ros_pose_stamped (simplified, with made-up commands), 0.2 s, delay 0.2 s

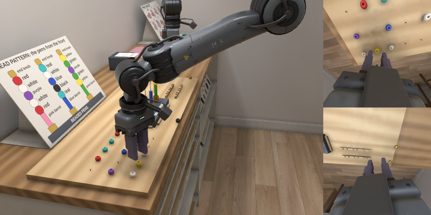R 300 -333 149, 0 0 -100, 22 -98 0, 26. L 283 301 65, 0 0 -100, -46 -89 0, 27. Base. Camera 65 935 502, 21 -88 -42, -98 -21 -4
right_pose: {position: {x: 0.3003, y: -0.3332, z: 0.1493}, orientation: {x: 0.994, y: 0.109, z: 0.001, w: 0.002}}
right_gripper: {position: 0.0258}
left_pose: {position: {x: 0.2828, y: 0.3009, z: 0.0653}, orientation: {x: 0.971, y: -0.239, z: 0.000, w: 0.001}}
left_gripper: {position: 0.0268}
base: {forward: 0.0000, left: 0.0000, turn_left: 0.000}

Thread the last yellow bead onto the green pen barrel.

right_pose: {position: {x: 0.3007, y: -0.3333, z: 0.1495}, orientation: {x: 0.994, y: 0.109, z: 0.001, w: 0.002}}
left_pose: {position: {x: 0.2840, y: 0.2999, z: 0.0319}, orientation: {x: 0.971, y: -0.238, z: 0.000, w: 0.000}}
base: {forward: -0.0001, left: 0.0000, turn_left: 0.000}
